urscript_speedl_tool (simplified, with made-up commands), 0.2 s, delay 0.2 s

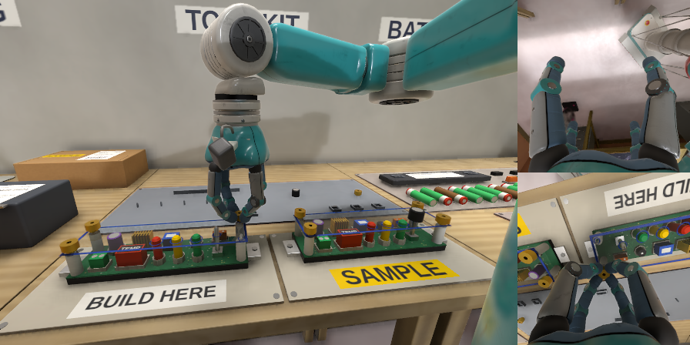R -28 148 285, 0 100 1, -66 -1 76, 10, tips 0 -11 121, 12 0 122, 0 12 121, -12 0 121. L -446 -89 -215, 0 100 0, 70 0 72, 126, tips 0 73 123, 73 0 123, 0 -73 123, -73 0 123. Base. Head -46 17. Camera 1058, 0 29 96, 100 0 0

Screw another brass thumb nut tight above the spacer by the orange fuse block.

right: speedl(in_tool([0.000, 0.000, 0.002, 0.00, -0.03, 2.18]), a=5)
right: rq_move(255)
right: set_thumb([0.000, -0.032, 0.023])
right: set_index([0.047, 0.003, 0.034])
right: set_middle([0.003, 0.048, 0.032])
right: set_ring([-0.048, 0.003, 0.034])
left: speedl(in_tool([0.000, 0.000, 0.000, 0.00, 0.00, 0.00]), a=5)
left: rq_move(0)
left: set_thumb([0.000, 0.000, 0.000])
left: set_index([0.000, 0.000, 0.000])
left: set_middle([0.000, 0.000, 0.000])
left: set_ring([0.000, 0.000, 0.000])
set_base([0.000, 0.000, 0.00])
set_head([0.00, 0.00])
